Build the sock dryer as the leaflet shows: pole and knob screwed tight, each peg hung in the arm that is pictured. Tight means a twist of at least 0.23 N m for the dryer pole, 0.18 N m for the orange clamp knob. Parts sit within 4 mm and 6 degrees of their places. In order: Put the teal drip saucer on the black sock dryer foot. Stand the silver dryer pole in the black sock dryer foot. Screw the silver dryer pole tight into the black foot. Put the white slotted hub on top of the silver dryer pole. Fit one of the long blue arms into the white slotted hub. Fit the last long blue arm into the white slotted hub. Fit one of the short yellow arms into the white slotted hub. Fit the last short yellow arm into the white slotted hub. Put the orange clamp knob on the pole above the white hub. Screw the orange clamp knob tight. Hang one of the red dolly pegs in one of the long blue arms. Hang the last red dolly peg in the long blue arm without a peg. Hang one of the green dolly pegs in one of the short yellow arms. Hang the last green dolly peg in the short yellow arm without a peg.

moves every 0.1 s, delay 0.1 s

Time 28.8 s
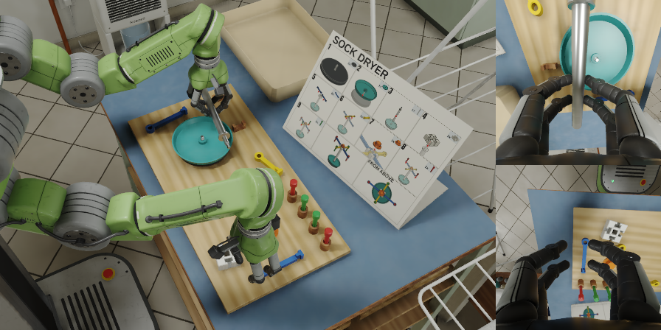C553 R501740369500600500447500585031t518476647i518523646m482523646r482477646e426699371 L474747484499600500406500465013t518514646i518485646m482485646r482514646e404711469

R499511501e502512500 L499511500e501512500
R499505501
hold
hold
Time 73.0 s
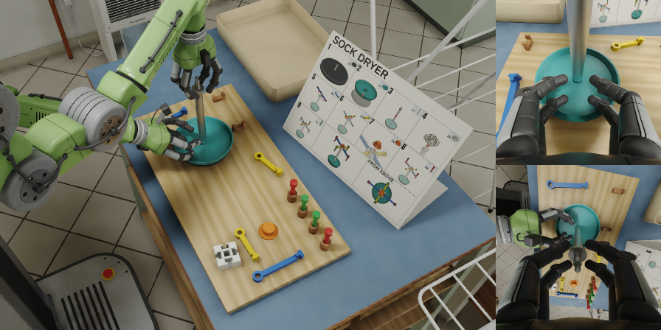C553 R469719472500600500564500577019t518482647i518518647m482517646r482482647e427678411 L461762467569563536546500411031t519524647i518476647m482476647r482524647e343712462

R500500499500440500500
R500500500500440500500
R500500500500440500500
R500500500500439500500e499486498 Le499501500
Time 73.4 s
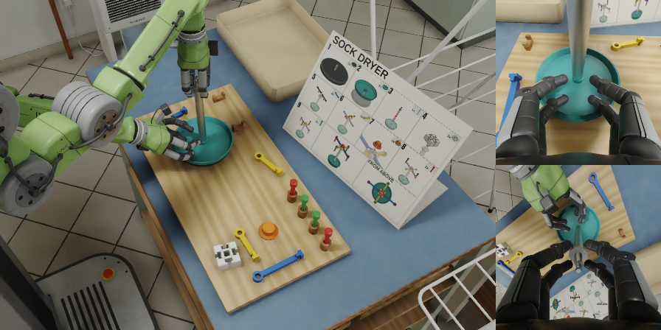C553 R469719472500600501494499600018t518483647i518517647m482517646r482483647e427675410 L461762467569563536546500411031t519524647i518476647m482476647r482524647e343712462

R500500499500440500500
R500500499500440500500
R500500500500440499500
R500499500500440499500
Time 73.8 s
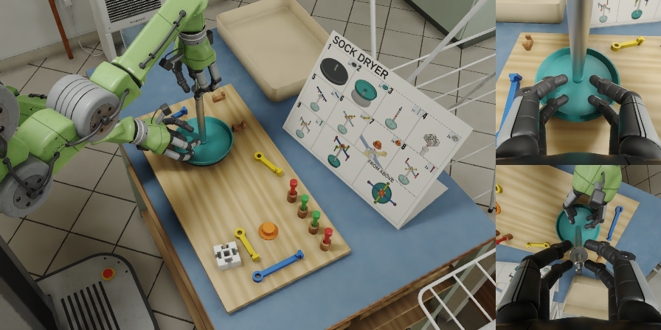C553 R469719472500600501420499560018t518483647i518517647m482517646r482483647e426670409 L461762467569563536546500411031t519524647i518476647m482476647r482524647e343712462

R500500500500440500500 L497507501
R500500500500440500500e500496500 Lm500496501
R500499500500440500500e500500500
R500499499500440500500e500502501 Le502495499
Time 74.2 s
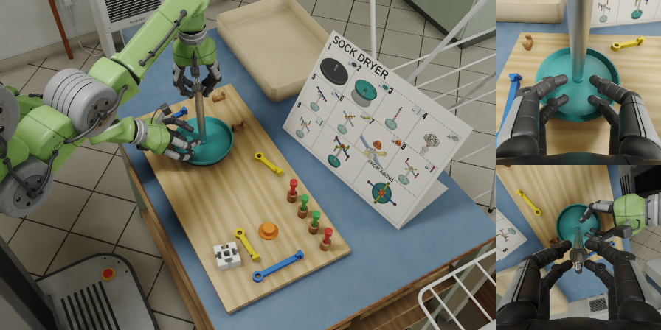C553 R469719472500600500406500467018t518483647i518517647m482517646r482483647e426667409 L461762467569563536546500411031t519524647i518476647m482476647r482524647e343713462

R500499499500440500500
R500500500500439500500e500499500 L497508501r500501500
R500500500500439499500e500502500 Le501498500
R500500500500440499500
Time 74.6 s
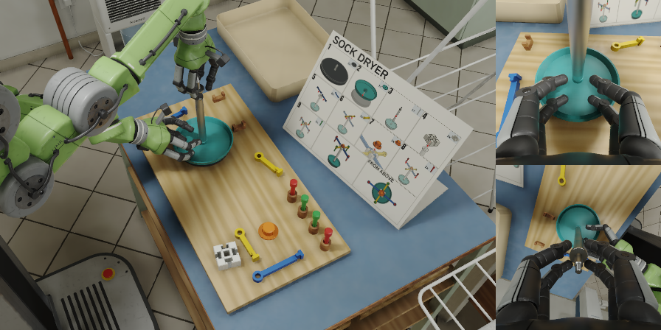C553 R469719472499600500454500411018t518483647i518517647m482517646r482483647e426666409 L461762467569563536546500411031t519524647i518476647m482476647r482524647e343712462

R499500500500444500500e500500500
R499500499500464500500
R500500499500486500500
hold
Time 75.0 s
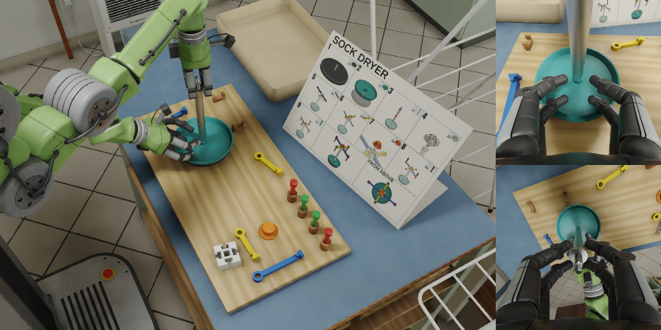C553 R469719472500600500526500403018t518483647i518517647m482517646r482483647e426667409 L461762467569563536546500411031t519524647i518476647m482476646r482524646e343712462

R500500500
Rt500503500i500497500m500498500r500503500
Rt500505500i500495500m500495500r500505500
R500500500500501500500t500505500i500495500r500505500
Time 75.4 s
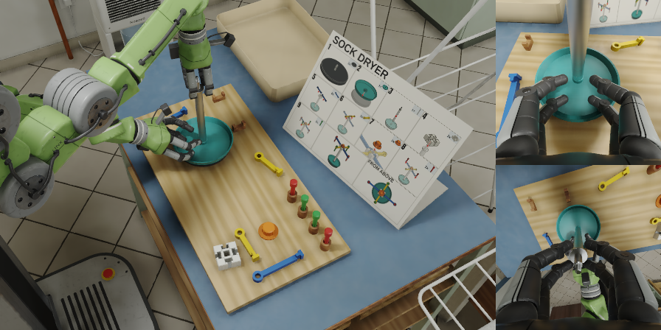C553 R469719472500600500528500404016t518485647i518516647m482516647r482484647e426667409 L461762467569563536546500411031t519524647i518476647m482476646r482524646e343712462

Rt500505500i500495500m500495500r500505500
R500500499500502500500t500505500i500495500m500495500r500502500 Lr500500501
R500500499500503500500t500505500i500495500m500500499r500500499
R500500499500507500500t500500499i500494500
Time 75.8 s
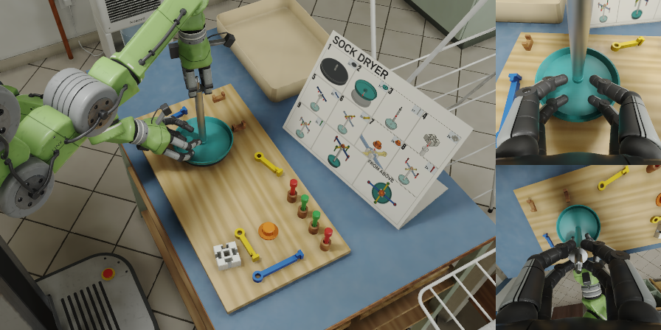C553 R469719472500600500526500403005t518490647i518511647m482512647r482487647e426667409 L461762467569563536546500411031t519524647i518476647m482476646r482524646e344712462

R500500500500524500500i500494499m500501499 Lm500497502
R500500500500542500500t500506498i500494497m500492498r500507498
R500500500501550500500t500511496i500489494m500486495r500513495
R499500500500552500500t500513495i500486492m500481493r500518493
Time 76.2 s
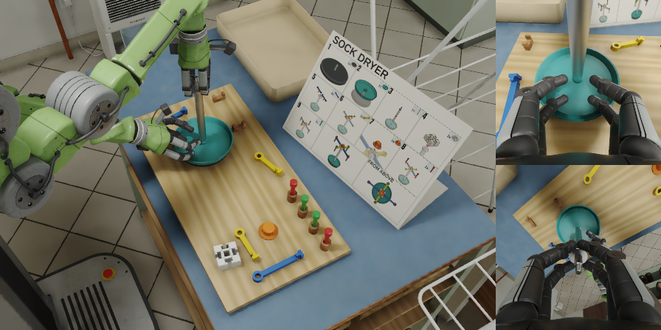C553 R469719472500600500485500401000t518492646i518506646m482512646r482488646e426669409 L461762467569563536546500411031t519524647i518476647m482476647r482524647e343712462

R499499500500553500500
R500499500500553500500m500483493 Lr500501500
R500499500500553500500
R500499500500552500500
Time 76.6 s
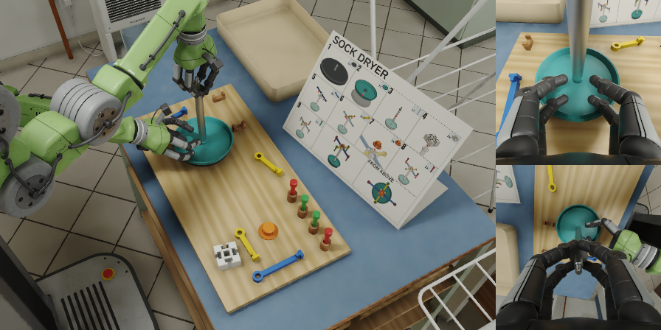C553 R469719472500600500421500439000t519494646i518506646m482510646r482490646e427673410 L461762467569563536546500411031t519524647i518476647m482476647r482524647e343712462

R500499500500552500500
R500499500500553500500
R500499500500553500500
R500499501500552500500e501504501
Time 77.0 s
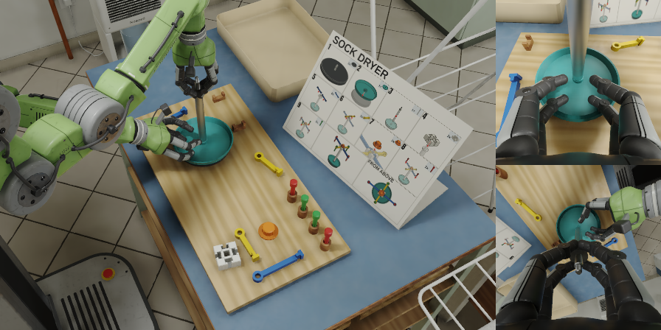C553 R469719471500600500401500510000t519494646i518506646m482510646r482490646e427678410 L461762467569563536546500411031t519524647i518476647m482476647r482524647e344712462

R500499501500552500500
R501499500500552500500e501501501
R501499500500553500500e501499501 Lm500496501
R501499500500553500500e500498501
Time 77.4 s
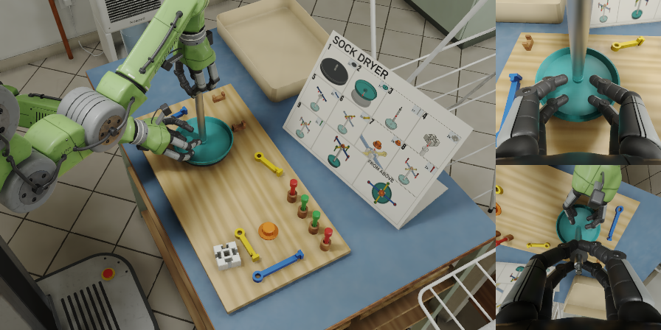C553 R469719471500600500434500575000t519494646i518506646m482510646r482490646e427680411 L461762467569563536546500411031t519524647i518476647m482476647r482524647e344711462

R501499500500552500500e500499501
R501499500500549500500e500498501
R501499500500532500500
hold
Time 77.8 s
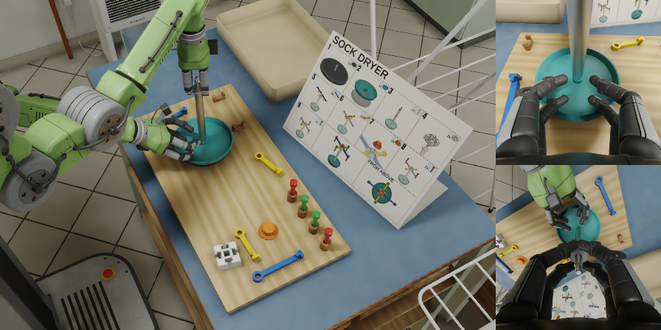C553 R469719472500600500499500600000t519494646i518505646m482510646r482491646e427679411 L461762467569563536546500411031t519524647i518476647m482476647r482524647e344711462

hold
L497509501
R501499500500502500500
R501499500500513500500
R501499500501525500500e500498499 Lr500500501e499502500
